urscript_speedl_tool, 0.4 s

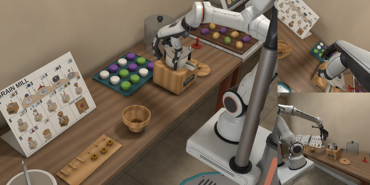R 139 1019 1509, 0 100 1, -87 0 50, 54, tips 21 27 177, 33 102 178, 9 103 178, -14 57 94, -31 56 85. Base. Camera 1275, 1 63 78, 100 -1 0

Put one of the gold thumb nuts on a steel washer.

speedl(in_tool([0.231, 0.028, 0.038, 0.01, 0.01, 0.09]), a=5)
rq_move(199)
set_thumb([0.000, 0.021, 0.000])
set_index([0.000, -0.017, 0.000])
set_middle([0.000, -0.019, 0.000])
set_ring([0.000, 0.000, 0.000])
set_little([0.000, 0.000, 0.000])
set_base([0.000, 0.000, 0.000])
